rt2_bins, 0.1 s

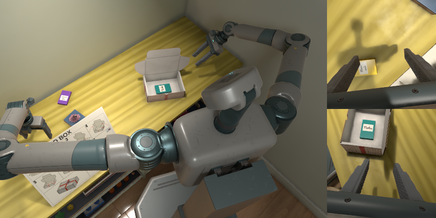R 666 -236 163, 4 57 -82, 99 -11 -3, 56. L 454 667 86, 0 -1 -100, -27 -96 1, 104. Base. Camera -229 350 1367, 45 -22 -86, -30 -95 8

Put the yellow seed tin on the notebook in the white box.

0 128 128 128 128 128 128 143 122 141 126 128 128 127 47 128 128 128
